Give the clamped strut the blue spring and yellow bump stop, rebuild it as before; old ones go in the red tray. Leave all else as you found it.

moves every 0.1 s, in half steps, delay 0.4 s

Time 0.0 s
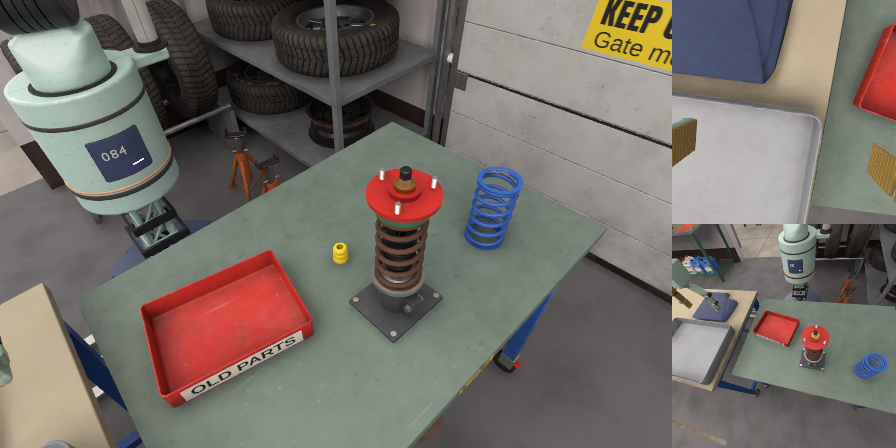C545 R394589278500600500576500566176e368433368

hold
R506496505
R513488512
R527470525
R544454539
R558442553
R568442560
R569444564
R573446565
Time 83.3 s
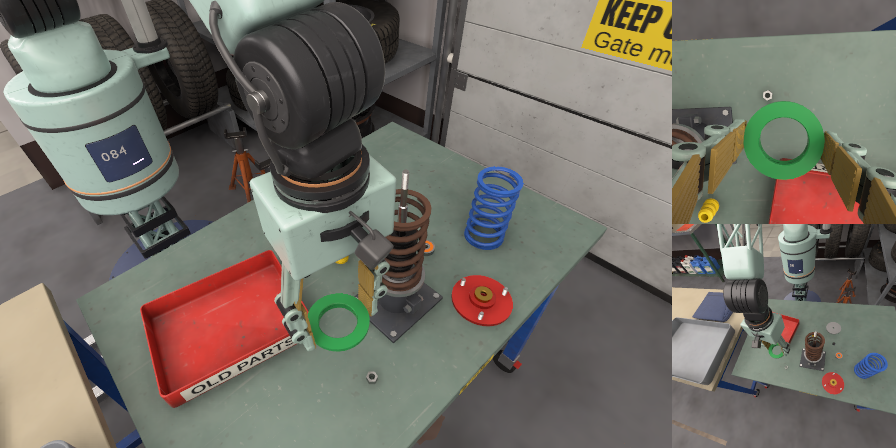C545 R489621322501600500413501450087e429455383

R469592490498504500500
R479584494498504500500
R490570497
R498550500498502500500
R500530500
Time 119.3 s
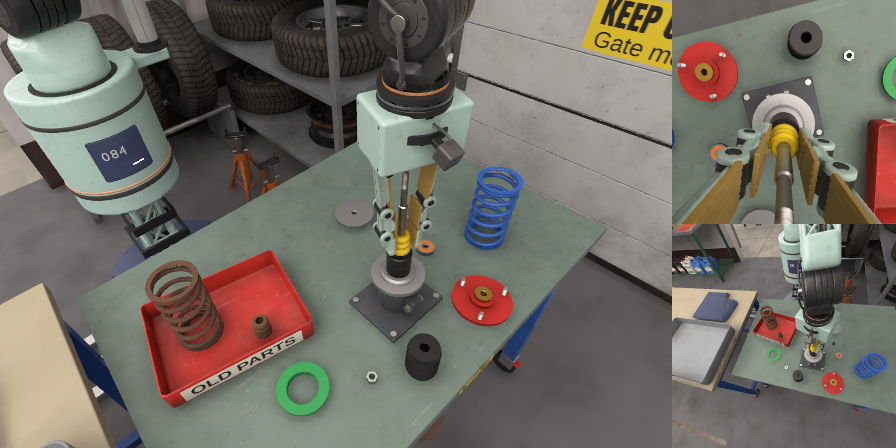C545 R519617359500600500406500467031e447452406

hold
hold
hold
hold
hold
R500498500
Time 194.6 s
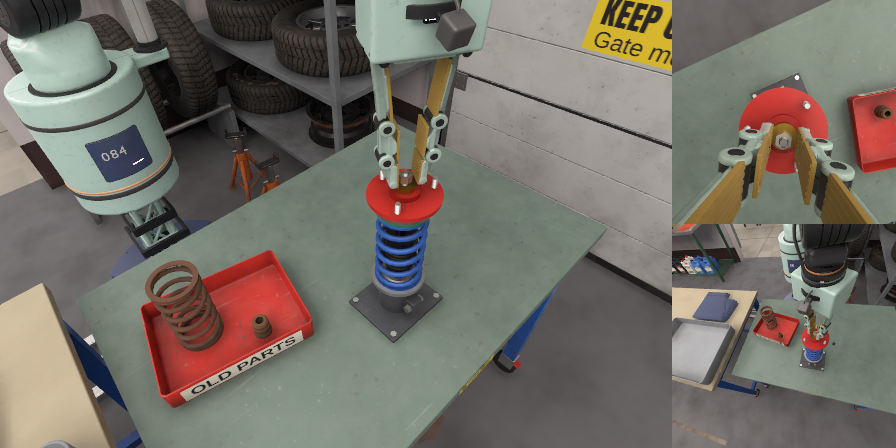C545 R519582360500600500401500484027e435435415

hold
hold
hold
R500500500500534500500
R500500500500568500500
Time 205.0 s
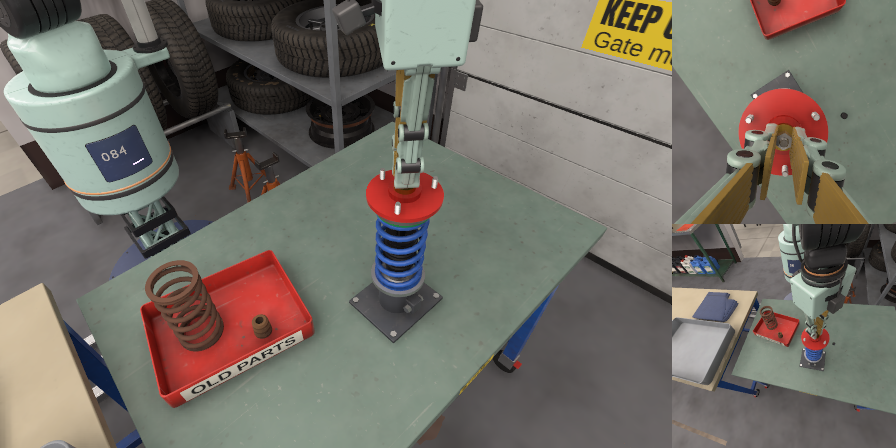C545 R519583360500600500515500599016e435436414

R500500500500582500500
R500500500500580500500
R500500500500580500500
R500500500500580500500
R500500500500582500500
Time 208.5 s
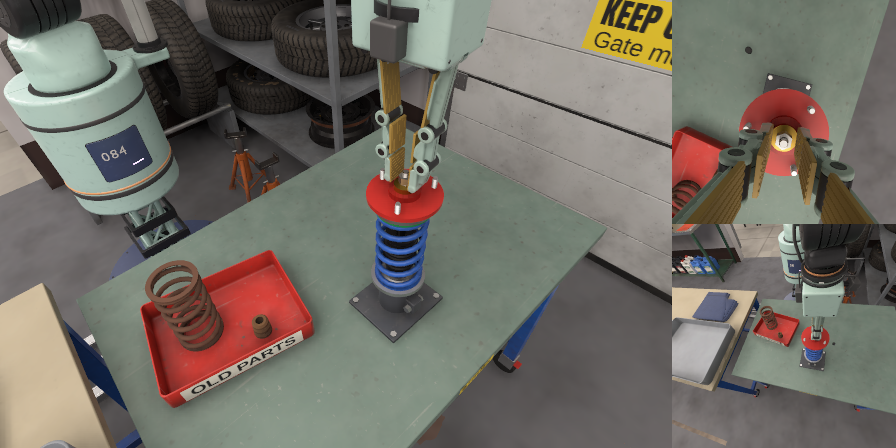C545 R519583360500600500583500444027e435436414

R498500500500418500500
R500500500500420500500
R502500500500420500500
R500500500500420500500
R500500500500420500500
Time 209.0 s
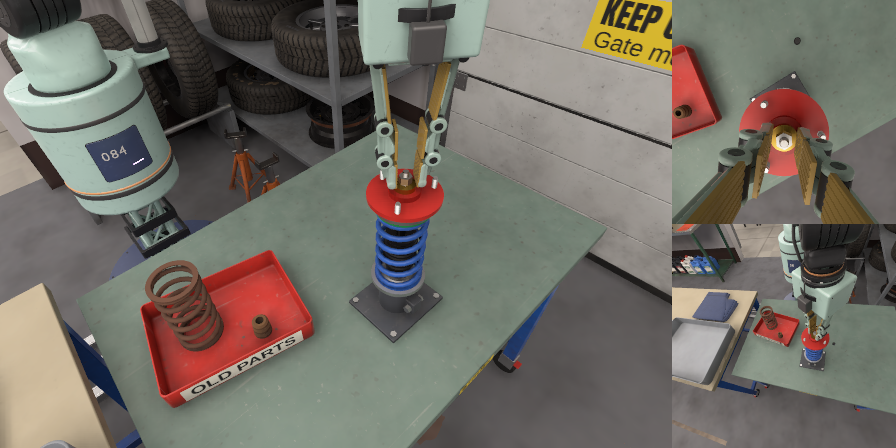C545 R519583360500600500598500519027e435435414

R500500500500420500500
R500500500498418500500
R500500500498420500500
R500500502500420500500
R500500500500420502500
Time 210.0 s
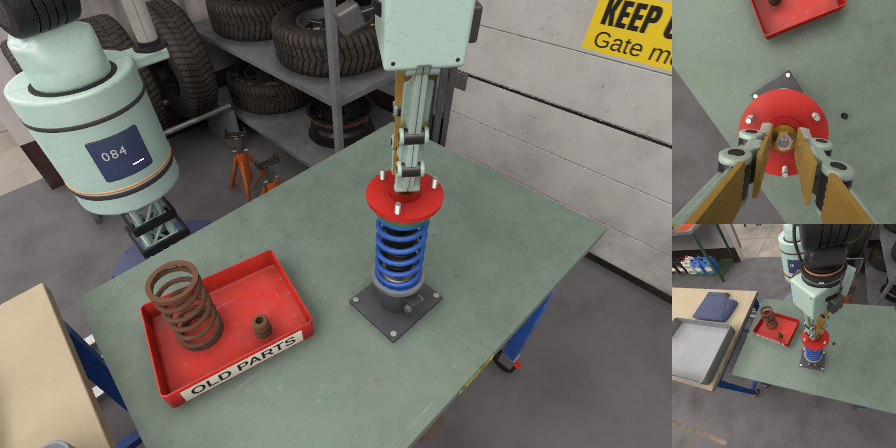C545 R519583360500600500484500599027e435436414

R500502500500418500500
R500500500500418500500
R500500500500420500500
R500500500500420500500
R500500500500420500500
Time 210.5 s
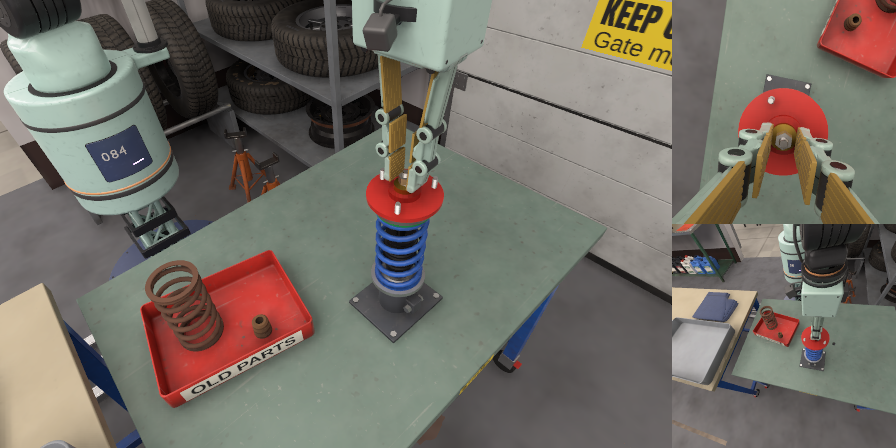C545 R519583360500600500420500559027e435436414

R500500500500430500500
R500500500500460500500
R500500500500488500500
hold
R500500500500502500481
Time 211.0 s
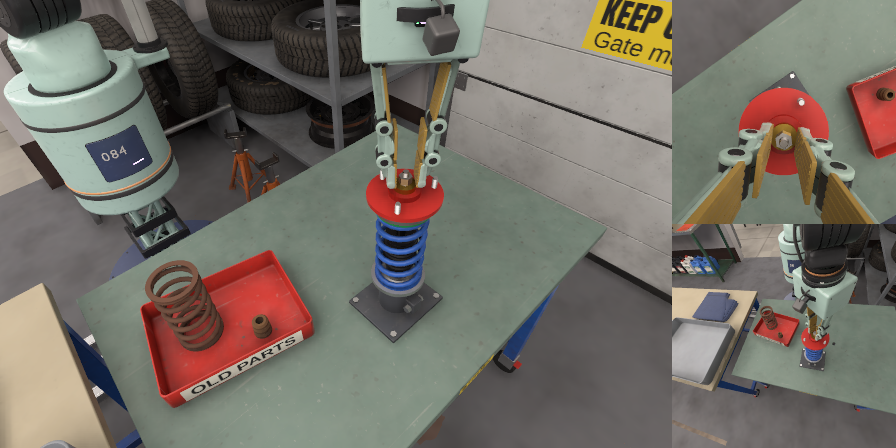C545 R519583360500600500401500489027e435436415

hold
hold
hold
hold
hold
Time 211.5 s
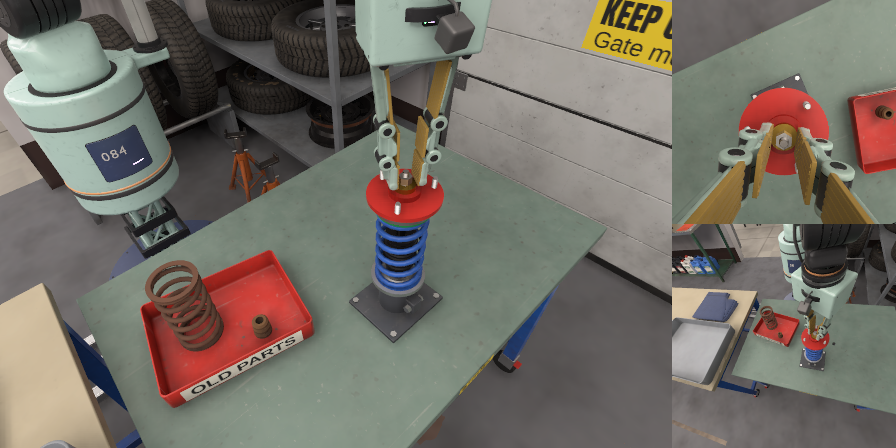C545 R519583360500600500401500484027e435436415

hold
hold
hold
hold
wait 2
R500500500500534500500
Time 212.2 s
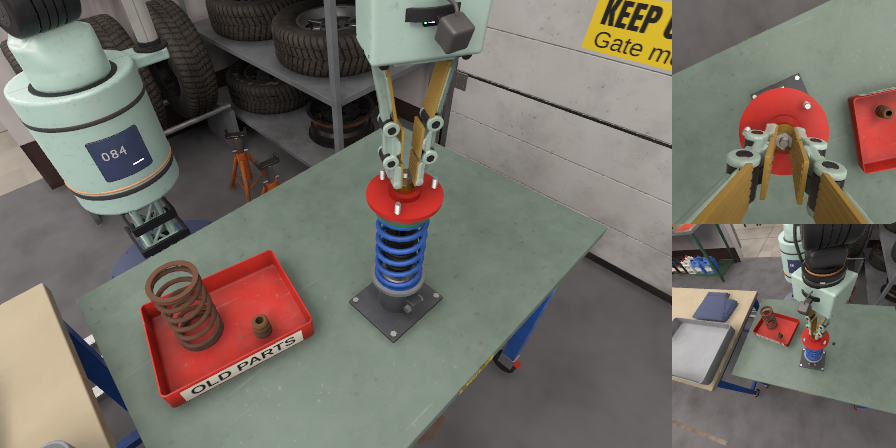C545 R519583360500600500401500484016e435436415

R500500500500568500500
R500500500500580500500
R500500500500580500500
R500500500500580500500
R500500500500580500500
R500500500500582500500
R500500500500582500500
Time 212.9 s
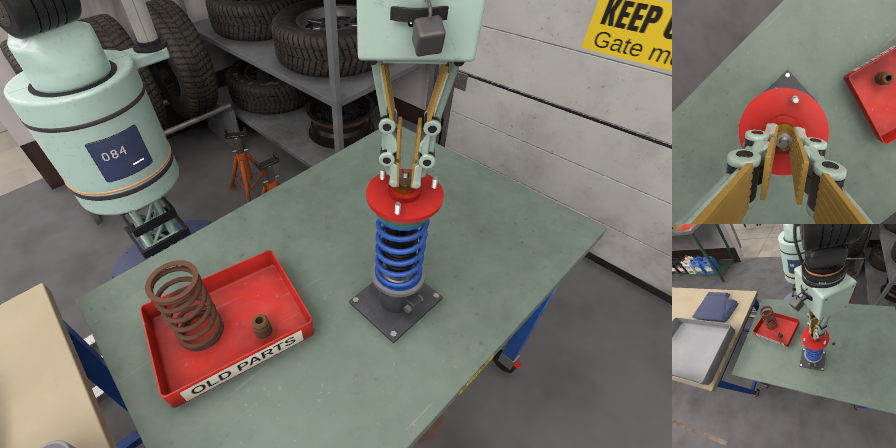C545 R519583360500600500405500532016e435436414

R500500500500580500500
R500500500500580500500
R500500500500582500500
R500500500500582500500
R500500500500580500500
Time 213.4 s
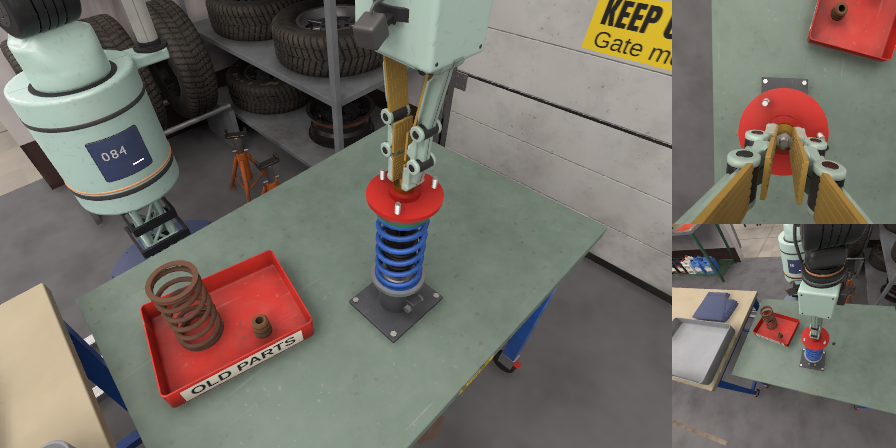C545 R519583360500600500455500589016e435436414

R500500500500580500500
R500500500500582500500
R500500500500580500500
R500500500500580500500
R500500500500580500500
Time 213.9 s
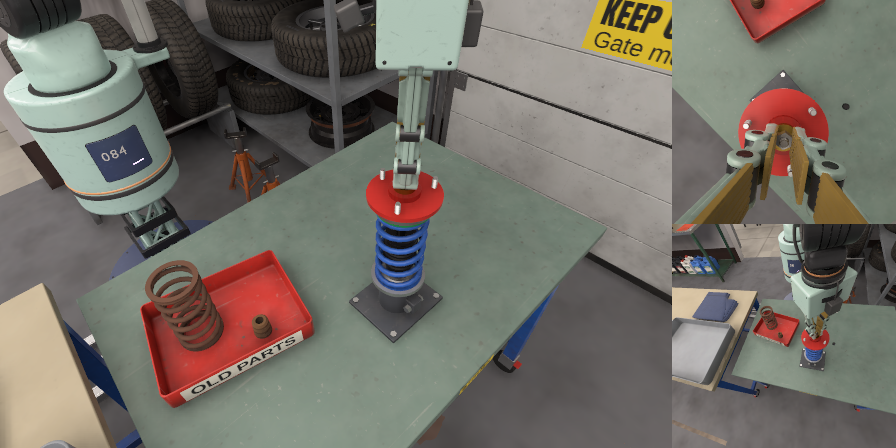C545 R519583360500600500530500595016e435436414

R500500500500582500500
R500500500500580500500
R500500500500580500500
R500500500500582500500
R500500500500582500500
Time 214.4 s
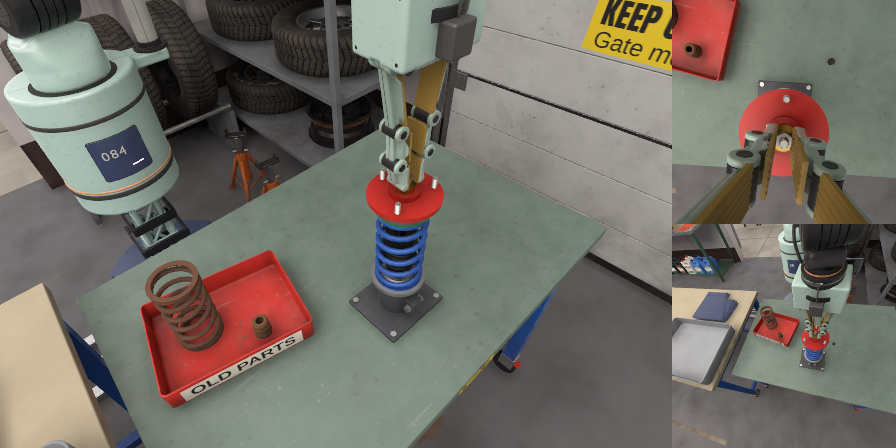C545 R519583360500600500588500547016e435436414

R500500500500580500500
R500500500500580500500
R500500500500582500500
R500500500500580500500
R500500500500580500500
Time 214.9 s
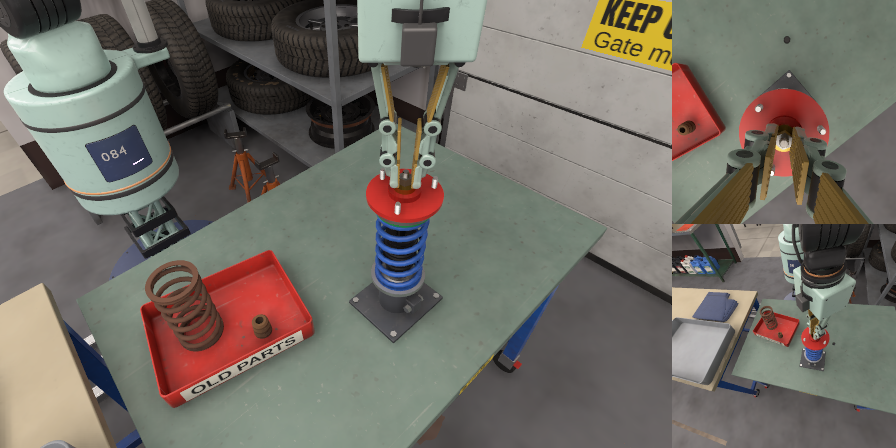C545 R519583360500600500596500472016e435436414

R500500500500580500500
R500500500500582500500
R500500500500582500500
R500500500500580500500
R500500500500580500500
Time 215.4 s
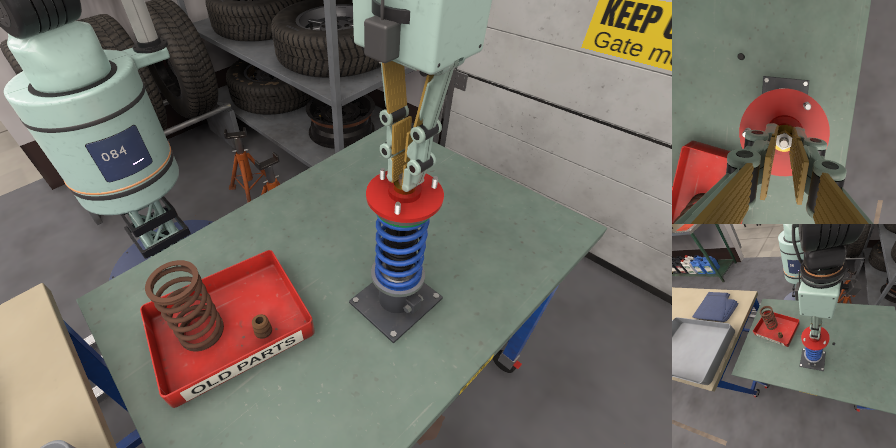C545 R519583360500600500549500413016e435436414

R500500500500570500511
R500500500500540500500
hold
hold
hold
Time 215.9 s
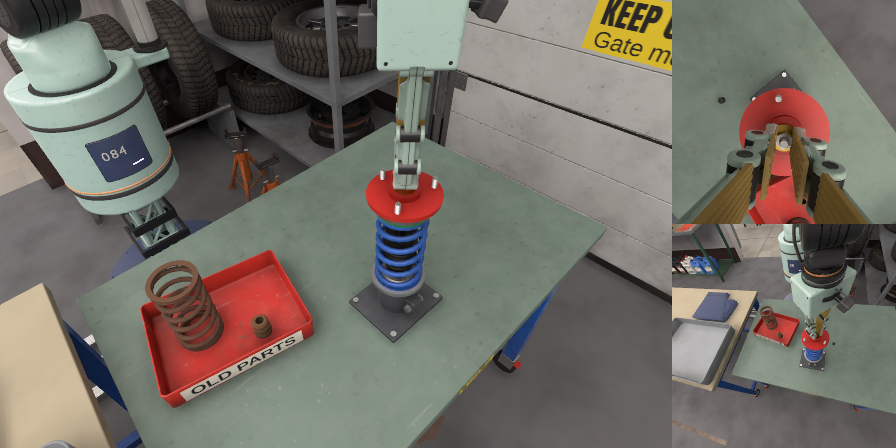C545 R519583360500600500475500403016e435436414

hold
hold
hold
R500500500500466500500
R500500500500432500500
R500500500500418500500
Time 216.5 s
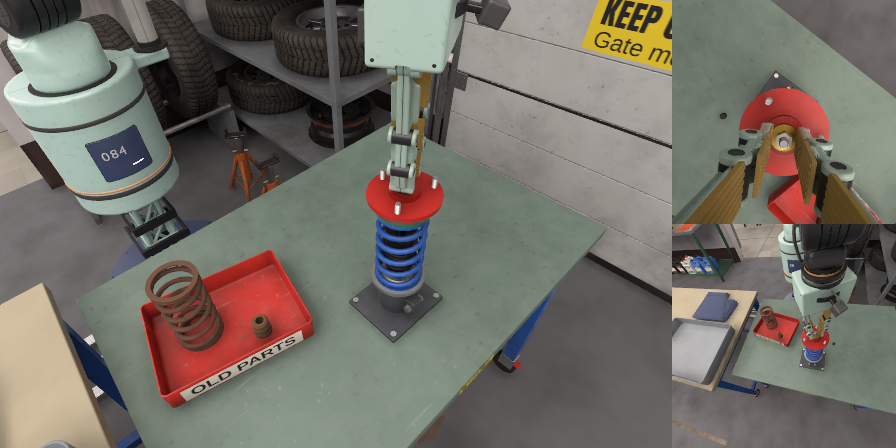C545 R519583360500600500464500407027e435436414

R500500500500418500500
R500500500500420500500
R500500500500420500500
R500500500500418500500
R500500500500418500500
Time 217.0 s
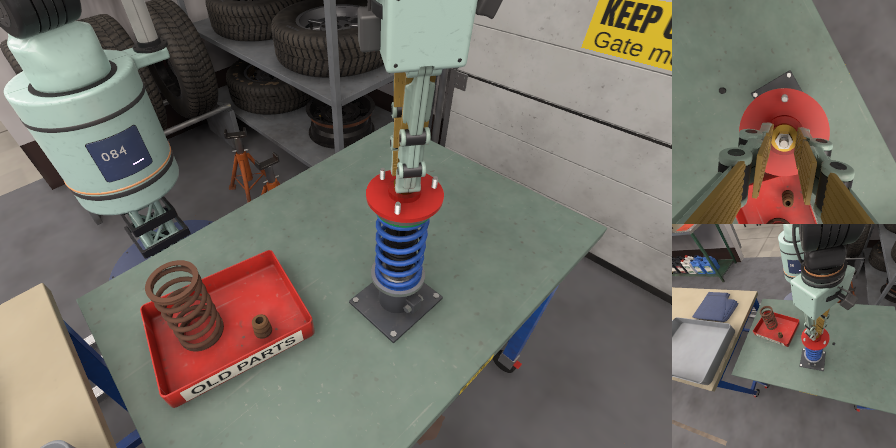C545 R519583360500600500520500402027e435436414

R500500500500420500500
R500500500500420500500
R500500500500420500500
R500500500500420500500
R500500500500418500500
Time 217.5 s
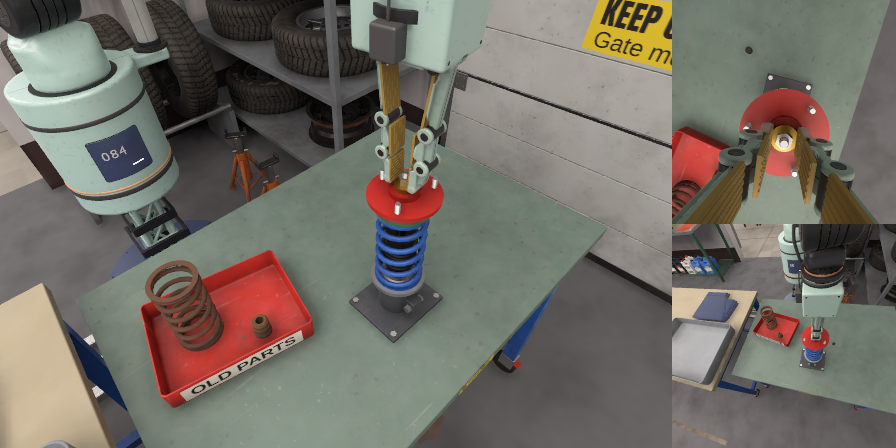C545 R519583360500600500583500444027e435436414

R500500500500418500500
R500500500500420500500
R500500500500420500500
R500500500498420500500
R500500500498420500500
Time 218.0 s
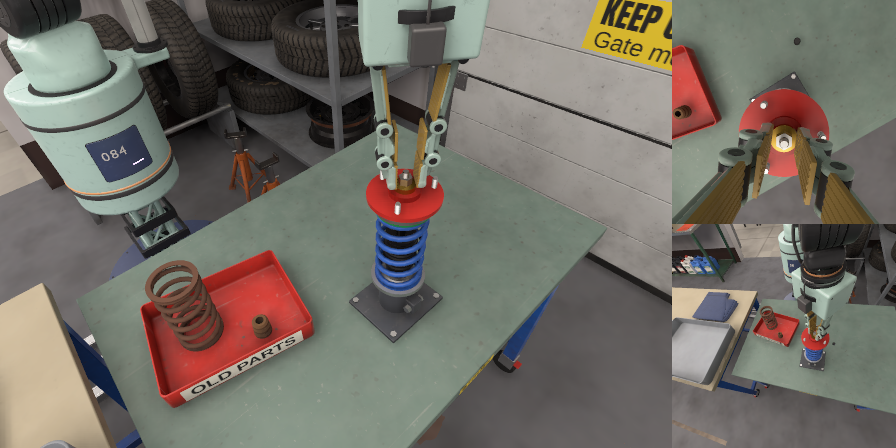C545 R519583360500600500598500518027e435436414

R500498500500420500500
R500500500500418502500
R500500500500418500500
R500500502500420500500
R500500500500420500500
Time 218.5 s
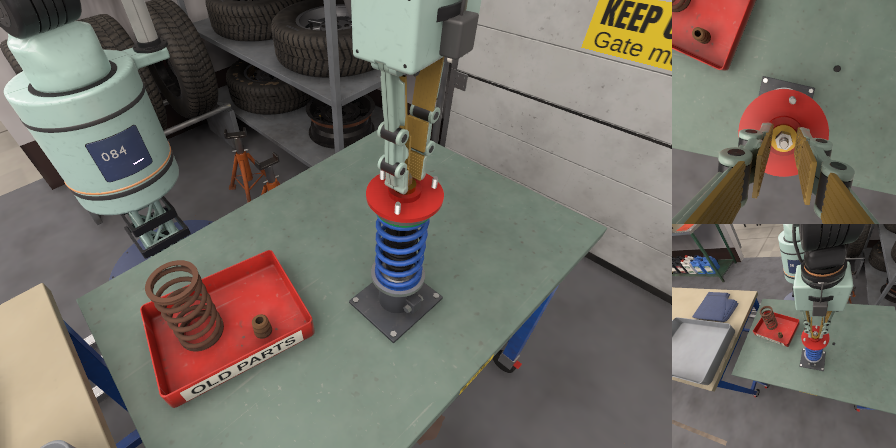C545 R519583360500600500558500582027e435435414

R502500500500420500500
R500500500500420500500
R498500500500418500500
R500500500500418500500
R500500500500420500500
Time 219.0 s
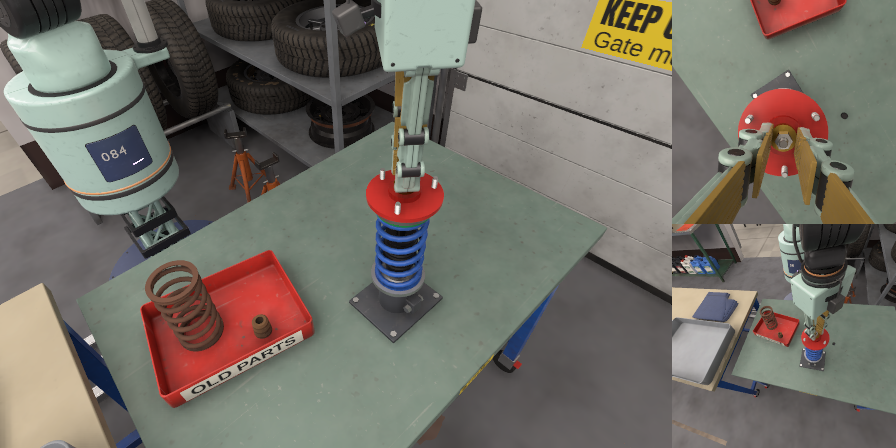C545 R519583360500600500484500599027e435436414

R500500500500420500500
R500500500500420500500
R500500500500420500500
R500500500500418500500
R500500500500418500500
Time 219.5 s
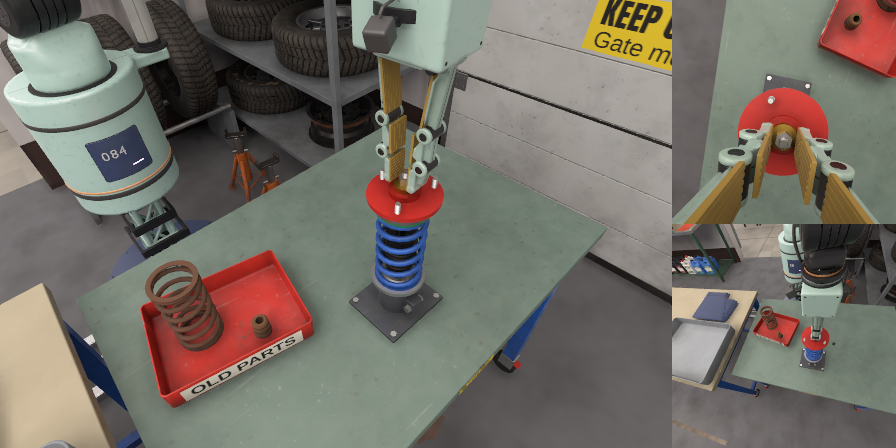C545 R519583360500600500420500559027e435436414

R500500500500430500500
R500500500500462500500
R500500500500488500500
hold
R500500500500502500481
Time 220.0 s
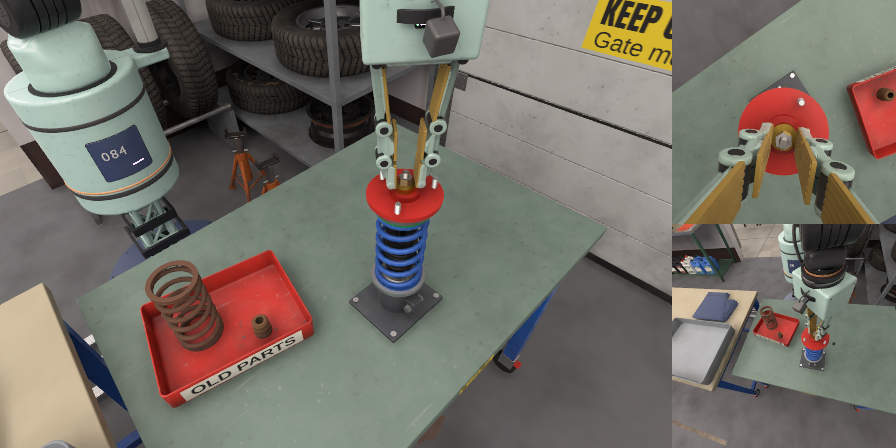C545 R519583360500600500401500489027e435436414

hold
hold
hold
hold
hold
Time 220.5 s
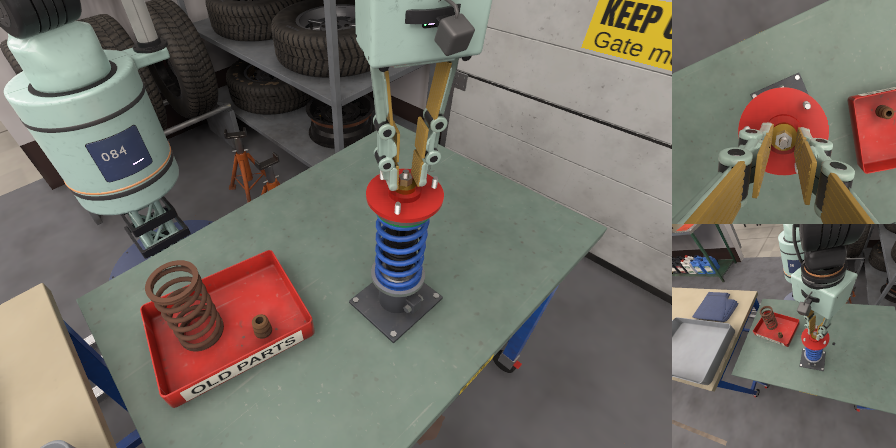C545 R519583360500600500401500484023e435436414

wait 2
R500500500500532500500
R500500500500566500500
R500500500500578500500
R500500500500578500500
R500500500500580500500
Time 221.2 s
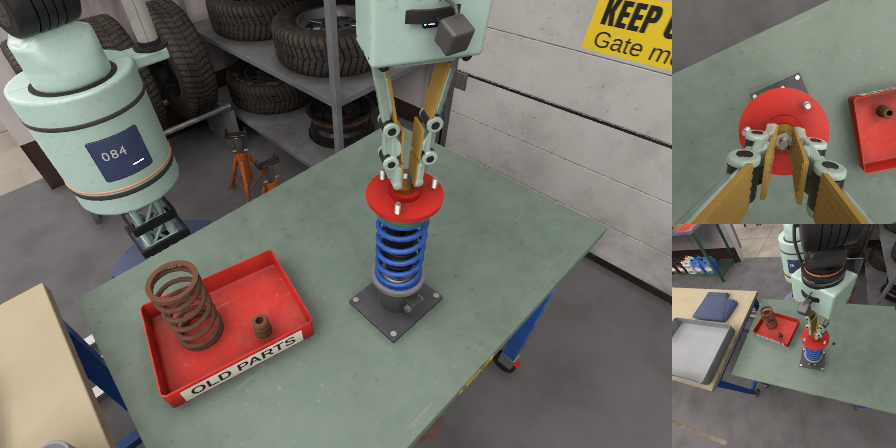C545 R519583360500600500401500487016e435436414

R500500500500580500500
R500500500500578500500
R500500500500578500500
R500500500500578500500
R500500500500580500500
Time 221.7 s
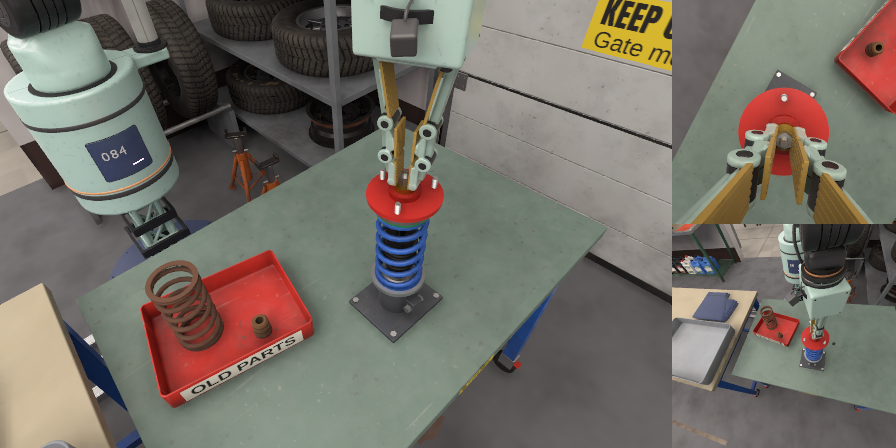C545 R519583360500600500419500558016e435436414

R498500500500580500500
R498500500500578500500
R500500500500578500500
R500500500500578500500
R500500500500580500500
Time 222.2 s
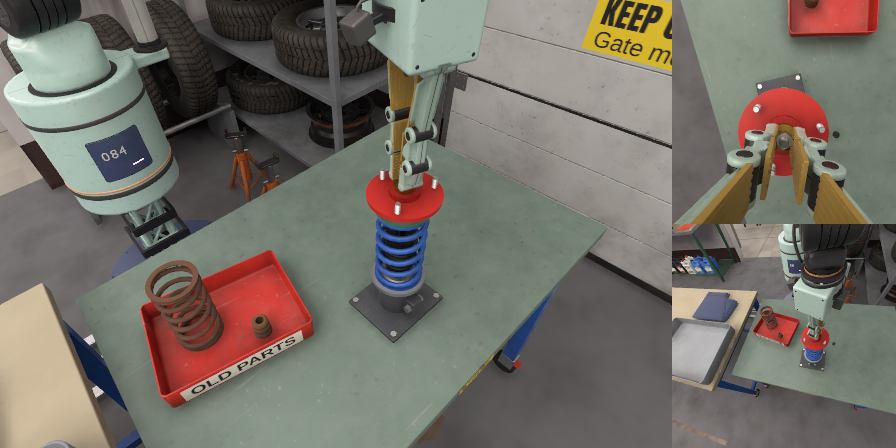C545 R519583360500600500481500598016e435436414

R500500500500578500500
R500500500500578500500
R500500500500580500500
R500500500500578500500
R500500500500578500500
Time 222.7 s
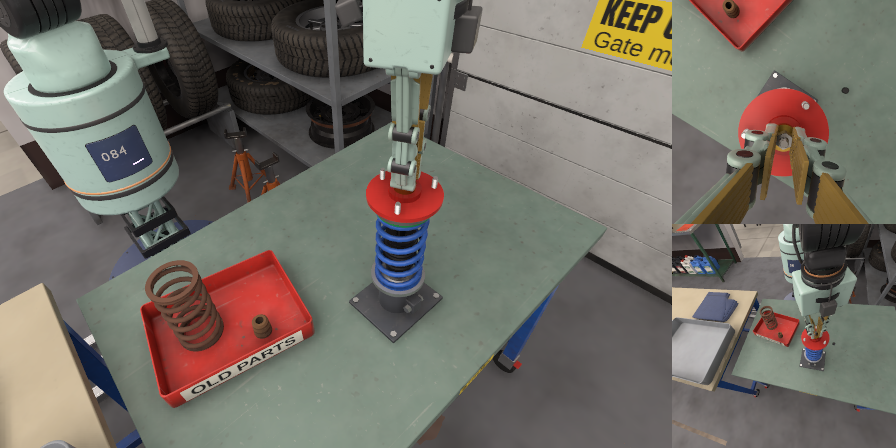C545 R519584360500600500553500585016e435436414

R500500500500578500500
R500500500500580500500
R500500500500580500500
R500500500500578500500
R500500500500578500500
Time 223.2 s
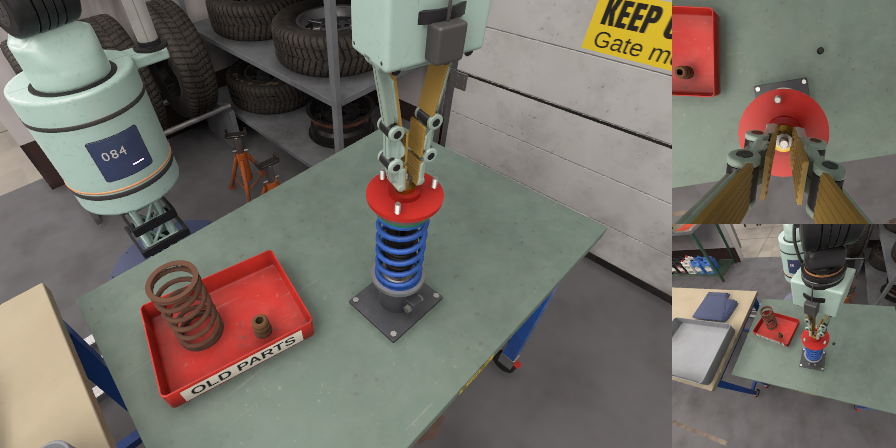C545 R519584360500600500597500526016e435436414

R500500500500580500500
R500500500500580500500
R500500500500582500500
R500500500500582498500
R500500500500570498500
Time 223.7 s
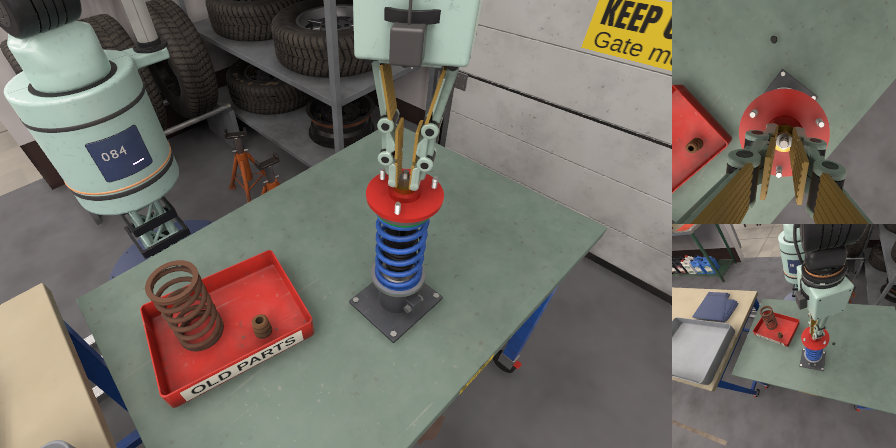C545 R519584360500600500588500453016e435436414

R500500500500538500500
hold
R500500500500502500500
hold
R500500500500502500512
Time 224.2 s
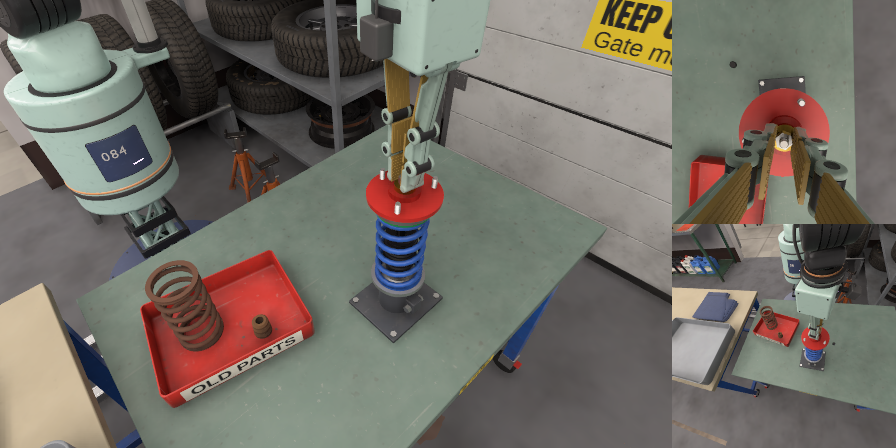C545 R519584360500600500540500408018e435436414

hold
hold
hold
hold
hold
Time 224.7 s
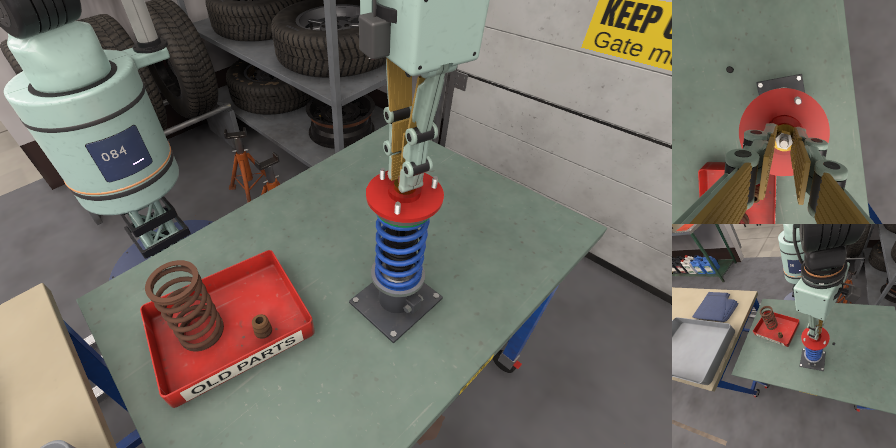C545 R519584360500600500538500408020e435436414

R500494500
R500480500
R500460504
R501434512
R503428528
R504446557
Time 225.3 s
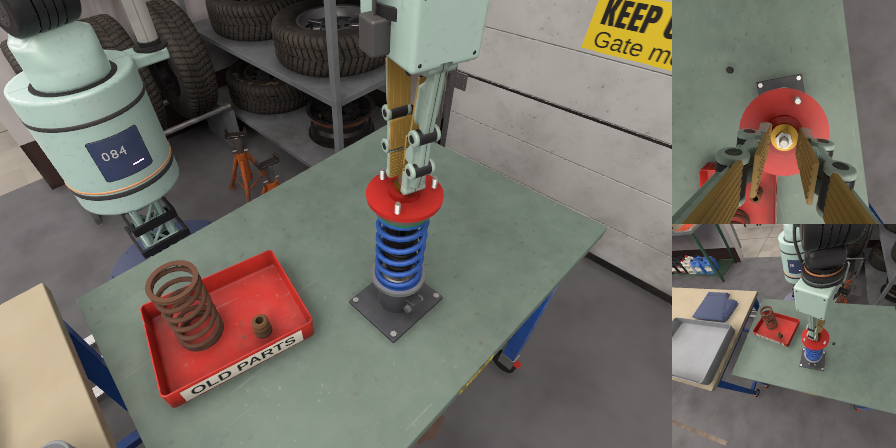C545 R519582360500600500538500407030e434435415

R503480583
R503512597
R505538595
R504564585
R502580571
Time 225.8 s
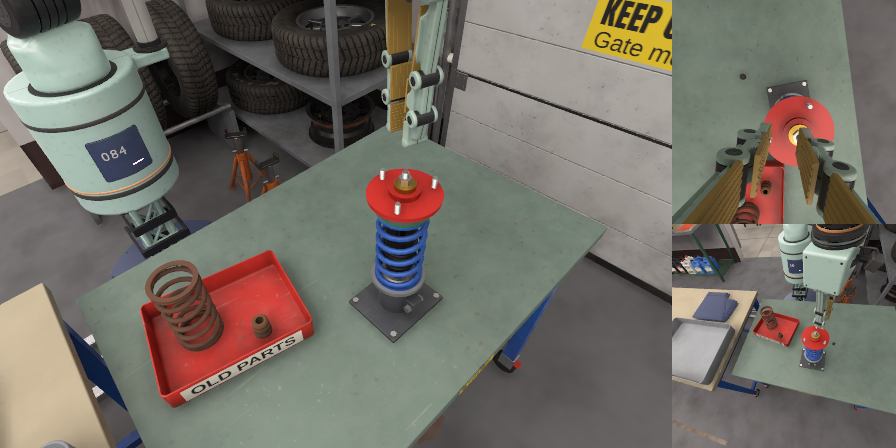C545 R519568372501600499538499407030e429426424

R502594555
R503602541
R501606530
R501604524
R500606520
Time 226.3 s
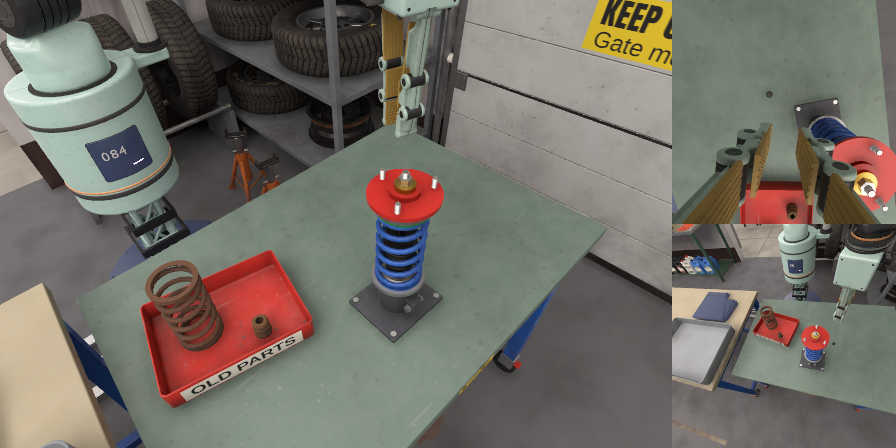C545 R520586393500600499538499407030e436428433

R500608514
R499608510
R501608508
R501606506
R500598504
